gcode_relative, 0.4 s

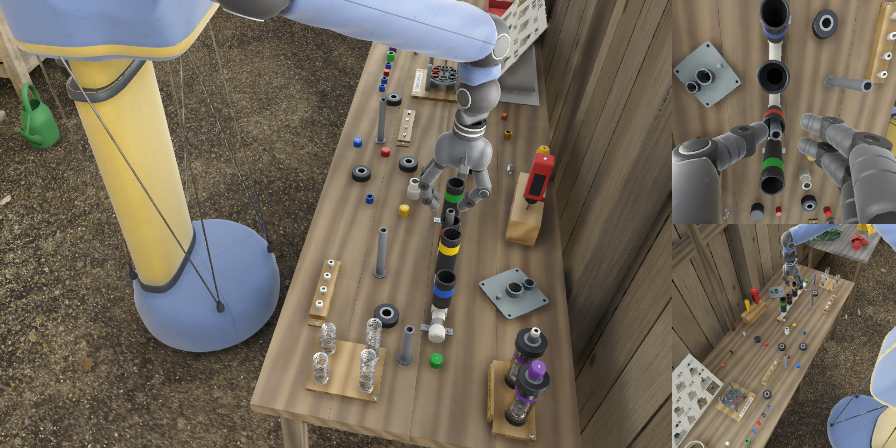R 817 -414 206, -5 0 -100, -100 7 5, 36, tips 0 -30 176, 15 28 178, -15 28 178. Base. Camera 721 -1337 1019, -11 70 -70, 99 16 0

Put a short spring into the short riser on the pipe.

G91 G1 X-54.8 Y-72.7 Z6.8 A0.1 B-0.5 C-6.1 S41.4
M100 (index) 0.0 -1.0 0.1
M100 (middle) 0.0 -1.0 0.1
